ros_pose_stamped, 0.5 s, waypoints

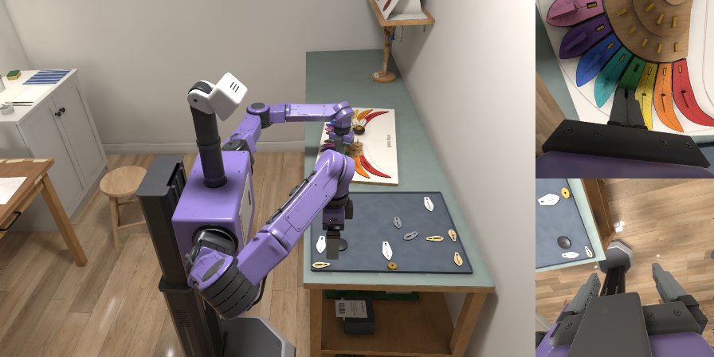R 376 -196 1152, 0 0 -100, 0 -100 0, 94. L 447 564 892, 0 0 -100, 93 -37 0, 5. Base. Camera 331 -945 1893, -11 80 -59, 99 9 -6
right_pose: {position: {x: 0.3764, y: -0.1960, z: 1.1516}, orientation: {x: -1.000, y: -0.001, z: 0.000, w: 0.001}}
right_gripper: {position: 0.0940}
left_pose: {position: {x: 0.4466, y: 0.5639, z: 0.8915}, orientation: {x: -0.828, y: -0.561, z: 0.001, w: 0.002}}
left_gripper: {position: 0.0046}
base: {forward: 0.0000, left: 0.0000, turn_left: 0.000}

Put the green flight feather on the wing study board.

right_pose: {position: {x: 0.3763, y: -0.1953, z: 1.1508}, orientation: {x: -1.000, y: -0.001, z: 0.000, w: 0.001}}
left_pose: {position: {x: 0.4467, y: 0.5643, z: 0.8845}, orientation: {x: -0.828, y: -0.561, z: 0.001, w: 0.002}}
left_gripper: {position: 0.0000}
